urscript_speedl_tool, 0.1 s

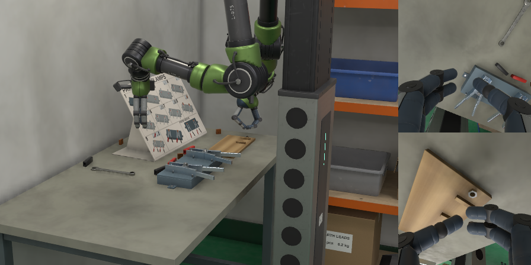R 192 698 2452, -5 94 -34, 94 16 30, 4, tips 0 -11 130, 12 10 131, -12 10 131. L -181 521 1917, 0 100 0, 0 0 100, 22, tips 0 21 146, 12 -19 147, -12 -19 146. Base. Camera 1549, 0 28 96, 100 0 0

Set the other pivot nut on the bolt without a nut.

speedl(in_tool([0.003, 0.007, -0.022, -0.14, 0.33, 0.46]), a=5) # right
rq_move(238) # right
set_thumb([0.000, -0.040, 0.000]) # right
set_index([0.000, 0.036, -0.001]) # right
set_middle([0.000, 0.037, -0.002]) # right
speedl(in_tool([0.000, 0.000, 0.000, 0.00, 0.00, 0.00]), a=5) # left
rq_move(210) # left
set_thumb([0.000, 0.000, 0.000]) # left
set_index([0.000, 0.000, 0.000]) # left
set_middle([0.000, 0.000, 0.000]) # left
set_base([0.000, 0.000, 0.00])
